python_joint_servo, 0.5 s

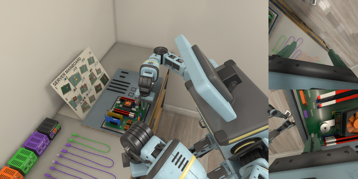R joints 108 70 -79 134 -93 93 3, 375 -293 49, 0 0 -100, 87 -49 0, 7. L joints 155 33 -102 83 119 -101 50, 526 199 300, 0 0 -100, 0 100 0, 110. Torso joints 377. Base. Camera 585 462 947, -14 -71 -69, -98 18 0
right.servo_j([1.878, 1.217, -1.385, 2.331, -1.623, 1.615, 0.050])
right.gripper.move(0.007)
left.servo_j([2.703, 0.581, -1.789, 1.456, 2.069, -1.764, 0.867])
left.gripper.move(0.110)
torso.move(0.377)
base.move(0.000, 0.000, 0.000)

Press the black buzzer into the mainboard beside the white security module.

right.servo_j([1.902, 1.226, -1.360, 2.334, -1.586, 1.642, 0.042])
right.gripper.move(0.013)
left.servo_j([2.703, 0.581, -1.789, 1.457, 2.069, -1.764, 0.867])
